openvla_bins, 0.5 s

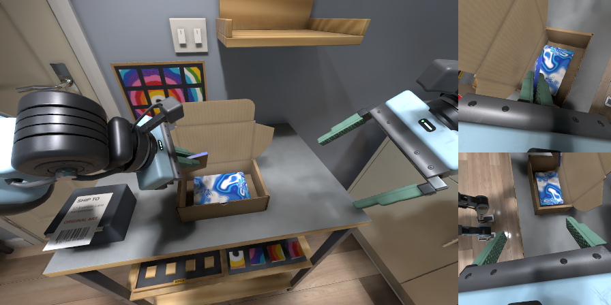R 193 26 278, -62 50 60, -17 -83 52, 110. L -81 17 359, 43 16 89, 36 87 -33, 7. Base. Camera 1194, 0 -77 -64

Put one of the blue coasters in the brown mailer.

128 128 128 128 128 128 255 180 128 143 148 159 167 9 128 128 128
